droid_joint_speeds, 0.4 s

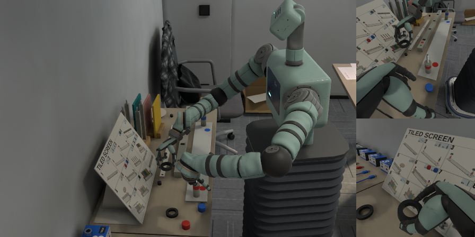R joints 45 21 -49 86 47 -57 82, 520 51 127, -5 57 -82, 100 10 1, 29, tips 13 11 104, 12 68 105, 5 37 54. L joints 57 75 -69 97 137 -70 2, 400 262 174, -52 -10 -85, -59 76 27, 45, tips 13 0 104, 13 -78 105, 5 -37 63. Torso joints 330. Base. Camera 510 1470 1146, -3 -87 -49, -100 6 -4

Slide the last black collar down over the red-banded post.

[-0.19, 0.61, 0.23, 0.84, 0.37, -0.37, 0.20, 0.83, 0.000, 0.000, 0.000, 0.000, 0.000, 0.000, 0.000, 0.003, -0.004, 0.09, -0.08, -0.18, 0.19, -0.80, 0.60, 0.88, 0.43, 0.000, 0.000, 0.000, 0.000, 0.000, 0.000, 0.000, 0.000, 0.000, 0.001, 0.000, 0.000, 0.000]
